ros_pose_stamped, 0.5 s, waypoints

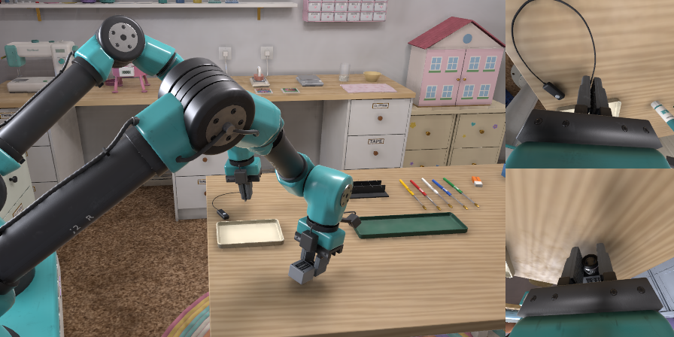R 683 -97 838, -13 2 -99, 34 -94 -6, 24. L 669 256 856, 14 0 -99, 83 -55 11, 4. Camera 232 -782 1433, 37 84 -41, 92 -40 0
right_pose: {position: {x: 0.6825, y: -0.0975, z: 0.8384}, orientation: {x: -0.983, y: -0.173, z: 0.060, w: 0.020}}
right_gripper: {position: 0.0243}
left_pose: {position: {x: 0.6692, y: 0.2556, z: 0.8556}, orientation: {x: 0.878, y: 0.473, z: 0.062, w: 0.032}}
left_gripper: {position: 0.0044}

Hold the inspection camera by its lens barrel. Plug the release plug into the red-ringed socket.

right_pose: {position: {x: 0.6544, y: 0.0208, z: 0.8600}, orientation: {x: -0.951, y: -0.068, z: 0.285, w: 0.101}}
right_gripper: {position: 0.0000}
left_pose: {position: {x: 0.6079, y: 0.2004, z: 0.9238}, orientation: {x: 0.788, y: 0.555, z: 0.236, w: 0.125}}
left_gripper: {position: 0.0000}
